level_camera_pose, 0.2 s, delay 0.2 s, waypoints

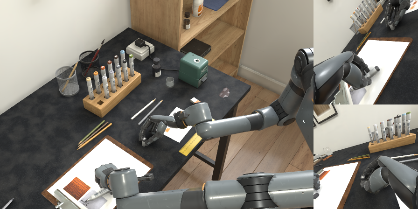R -40 1053 827, -59 58 -56, -69 0 72, 8, tips 16 34 123, 25 58 124, 6 59 123, -14 42 56. L -153 1054 633, -14 99 -1, 50 6 -86, 14, tips 16 -30 124, 25 -61 124, 6 -59 125, -13 -40 67. Camera 1075, 0 72 69, 100 0 0
R490763457441558444431500572008t500500500i500500500m500500500r500500500 L462763408486599499550506414014t500500500i500500500m500500500r500500500

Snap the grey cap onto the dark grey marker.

R490764457441558444431501572000t503525489i499486494m500489495 L462764408486599499550507414001t506459480i498519492m500519489r500500495
